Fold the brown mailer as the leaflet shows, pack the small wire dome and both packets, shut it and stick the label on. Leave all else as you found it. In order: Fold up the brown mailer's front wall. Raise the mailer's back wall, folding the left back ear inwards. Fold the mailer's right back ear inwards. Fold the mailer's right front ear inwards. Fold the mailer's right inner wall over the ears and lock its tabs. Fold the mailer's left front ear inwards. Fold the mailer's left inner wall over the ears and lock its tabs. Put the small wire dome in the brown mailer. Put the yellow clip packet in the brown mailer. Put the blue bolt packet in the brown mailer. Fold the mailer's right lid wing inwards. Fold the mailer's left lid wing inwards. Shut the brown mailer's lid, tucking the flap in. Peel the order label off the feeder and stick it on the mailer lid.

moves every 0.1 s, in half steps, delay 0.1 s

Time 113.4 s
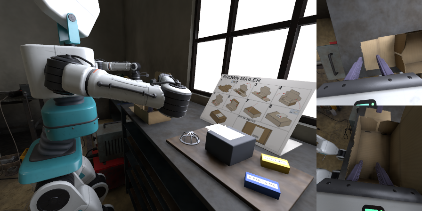C516 R491576452476588542587500549051e511522349 L460571513504600493549492413055e384505535

L502528500
L500532500
L502530500
L504520496
L509508491
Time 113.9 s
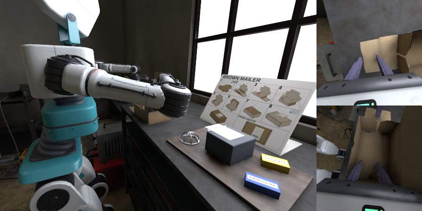C516 R491576452476588542587500549051e511522349 L460577513504600494550492414055e384507535

L511504487
L512498485
L512480485
L514460481
L519452474
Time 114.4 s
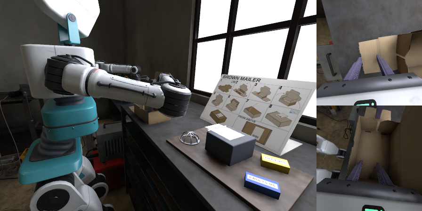C516 R491576452477588541587500549051e511522349 L460574512503600495550494414058e386505534

L524454464
L529462457e525482495
L527474457e523484494
L509498489e494496501
L489520527
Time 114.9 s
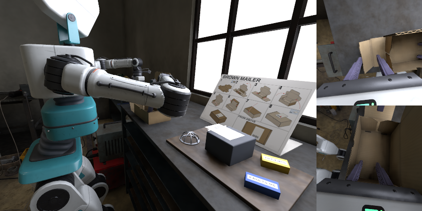C516 R491576452476588542587500550051e511522349 L464563505503600496550495414057e392501533

L479540544
L481548540
L491550523
L501544506498500500500
L509518487492500495500
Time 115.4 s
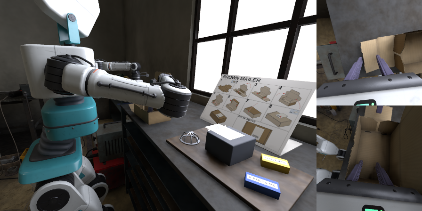C516 R491576452476588542587500550051e511522349 L460572513504600494550492414055e384505535

L517486476487500493500
L519466474483500490500
L521462470483500492500
L522474468498500500500
L521494470513500507500
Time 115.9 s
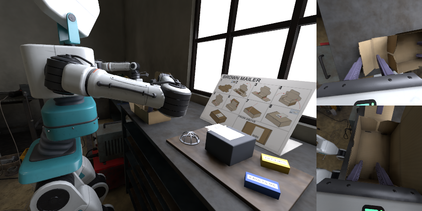C516 R491576452476588542587500550051e511522349 L463568507510598483549480415055e383506535

L514522481523500515500e560488488
L507538495526500517500e558488486
L504530500517500510500
L506512501506500503500
hold
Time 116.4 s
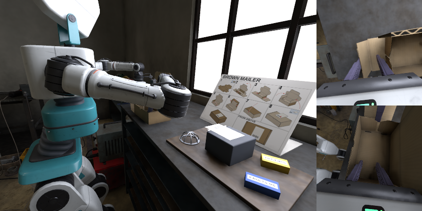C516 R491576452476588542587500550051e511522349 L465572503500600500550500413055e396503532

hold
L504504500500500500460
L502504500500500500460
L502504500500500502460
hold
L504504502498500500460
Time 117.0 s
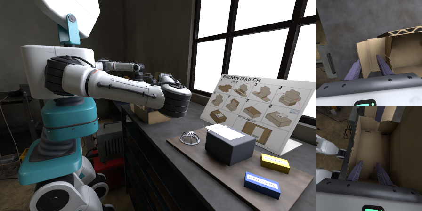C516 R491576452476588542587500550051e511522349 L465572503500600501550500413050e396503532

L504504502500500500472
L504504502500500500500
hold
L504502496
hold
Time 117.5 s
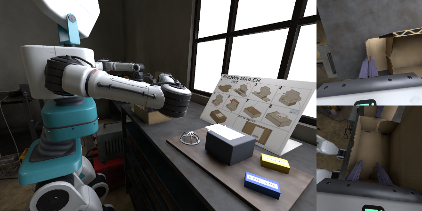C516 R491576452476588542587500550051e511522349 L465572504500600501550500413002e396503532

hold
hold
L507482493
L509462489500500498500
L514454481500500496500
L517454476501500494500
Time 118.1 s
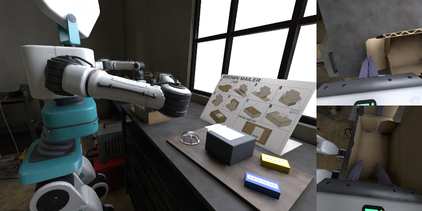C516 R491576452476588542587500550051e511522349 L465568503500600501550501413002e397502532

L519458472501500492500
L522464468503500492500
L524470464503500492500
L526476461503500492500
L529484459
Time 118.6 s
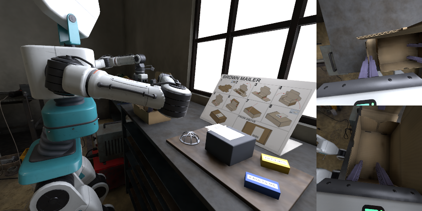C516 R491576452476588542587500550051e511522349 L470558495502600502550500414002e403497529

L529488459503502492500
L519494474
L509496489
hold
L506496497
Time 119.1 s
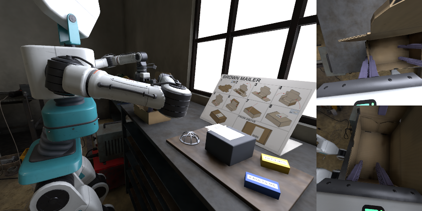C516 R491576452476588541586500550051e511522349 L474555488504600503550501414002e409496526

L507496495500500496540
L511496489499500494540
L514496481499502492540e502492498
L519496476497502492540e504490496
L516500482499500494533
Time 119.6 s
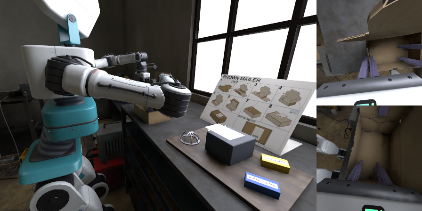C516 R491576452476588541586500550051e511522349 L475555486505600503550500413017e410495526

R504532498 L514502485496500496500
L516504484496500496500
L519506474494500495500
L524510464490500495500
L527516459487500493500
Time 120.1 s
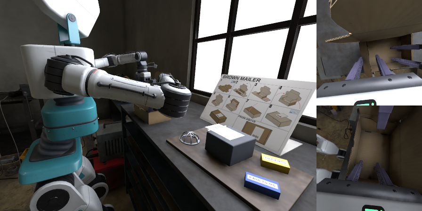C516 R491576452476588542586500550051e511522349 L478555480510599501550496413050e412495524

R504532496 L526526461487502493500
L521540470490502495500
L514548483
L502552504506498505500
L492550521515498510500
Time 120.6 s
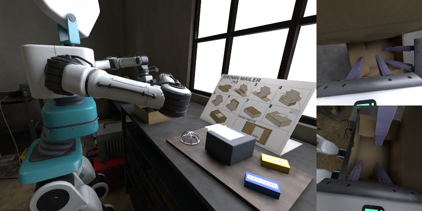C516 R491576452476587542586500550051e511522349 L483561472515599493549487414050e416500523

L484538532519498512500
R507534495 L481526540519500512500
L479514542513500509500e496488502
L481506540510498505500e487492509
R505534492494500497500 L486504535e487498509
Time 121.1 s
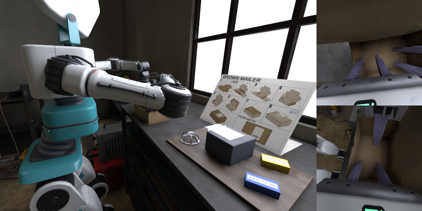C516 R491575452475587543587500550051e510522349 L480569477507600506549502413047e418500521

Le494494503
R505534490
hold
R505534489 L494502517
R507534487
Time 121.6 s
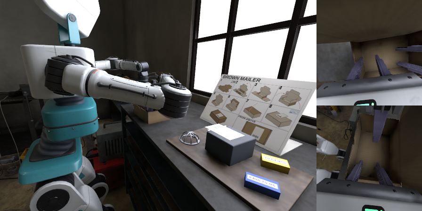C516 R491576452476587543586500550051e511522349 L479570479507600507550503413047e416500523

R508536485
R510536483
R510536481
R510538479
hold
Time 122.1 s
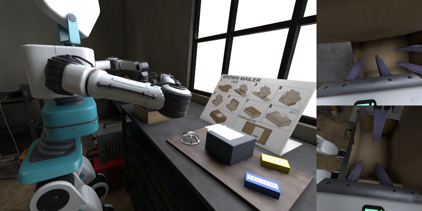C516 R491576452475587543586500550051e510522348 L479570480507600507550503413047e416500523

hold
hold
hold
hold
hold
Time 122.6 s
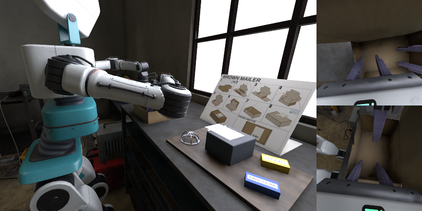C516 R491576452475587543586500550051e510523348 L479570480507600507550503413047e416500523

hold
hold
hold
L494510519
L492518521502498502500
